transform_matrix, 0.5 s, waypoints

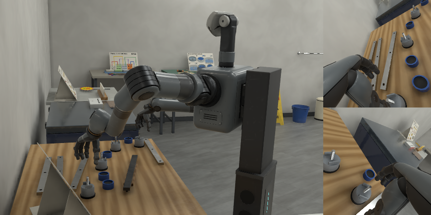R 660 -312 121, -1 1 -100, 96 -28 -1, 75, tips 17 1 123, 28 93 125, 6 93 124, -17 93 121. L 496 334 162, 0 0 -100, -96 27 0, 68, tips 17 -4 124, 27 -89 125, 6 -89 125, -16 -89 121. Base. Camera -494 1422 712, 50 -84 -22, -86 -52 3
right matrix: 0.276 0.961 -0.011 0.660 0.961 -0.276 0.009 -0.312 0.006 -0.013 -1.000 0.121; gripper: 0.075; thumb: 0.017 0.001 0.123; index: 0.028 0.093 0.125; middle: 0.006 0.093 0.124; ring: -0.017 0.093 0.121
left matrix: -0.272 -0.962 0.003 0.496 -0.962 0.272 0.001 0.334 -0.001 -0.002 -1.000 0.162; gripper: 0.068; thumb: 0.017 -0.004 0.124; index: 0.027 -0.089 0.125; middle: 0.006 -0.089 0.125; ring: -0.016 -0.089 0.121
base: 0.000 0.000 0.000

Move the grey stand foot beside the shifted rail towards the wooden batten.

right matrix: 0.326 0.945 -0.006 0.687 0.945 -0.326 0.002 -0.308 0.000 -0.006 -1.000 0.106
left matrix: -0.285 -0.959 0.000 0.496 -0.959 0.285 0.000 0.331 0.000 0.000 -1.000 0.165; thumb: 0.018 -0.004 0.124; index: 0.028 -0.089 0.125
